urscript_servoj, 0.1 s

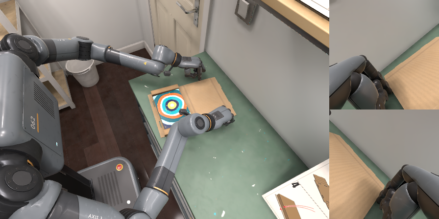R joints 35 34 -51 88 0 -47 58, 696 -96 15, 36 0 -93, 91 20 36, 0, tips 24 43 81, 23 45 123, 6 44 75, -13 40 67. L joints 34 44 -48 85 23 -24 45, 716 159 14, 35 -24 -91, -88 25 -41, 0, tips 23 -43 81, 23 -45 123, 6 -44 75, -13 -40 67. Torso joints 653. Base. Camera 368 -411 756, 14 53 -84, 93 -36 -6
servoj([0.6130, 0.5996, -0.8929, 1.5436, -0.0043, -0.8204, 1.0055]) # right
rq_move(255) # right
set_thumb([0.024, 0.043, 0.081]) # right
set_index([0.023, 0.045, 0.123]) # right
set_middle([0.006, 0.044, 0.075]) # right
set_ring([-0.013, 0.040, 0.067]) # right
servoj([0.5868, 0.7763, -0.8311, 1.4913, 0.3991, -0.4206, 0.7861]) # left
rq_move(255) # left
set_thumb([0.023, -0.043, 0.081]) # left
set_index([0.023, -0.045, 0.123]) # left
set_middle([0.006, -0.044, 0.075]) # left
set_ring([-0.013, -0.040, 0.067]) # left
set_torso([0.653])
set_base([0.000, 0.000, 0.0000])

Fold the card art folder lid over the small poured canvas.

servoj([0.6025, 0.6036, -0.8762, 1.5608, 0.0109, -0.7999, 1.0169]) # right
rq_move(254) # right
set_thumb([0.024, 0.044, 0.081]) # right
set_index([0.023, 0.047, 0.124]) # right
servoj([0.5710, 0.7860, -0.8162, 1.4812, 0.5000, -0.3195, 0.8036]) # left
set_thumb([0.023, -0.044, 0.081]) # left
set_index([0.023, -0.047, 0.124]) # left
set_middle([0.006, -0.043, 0.075]) # left
set_ring([-0.013, -0.040, 0.068]) # left
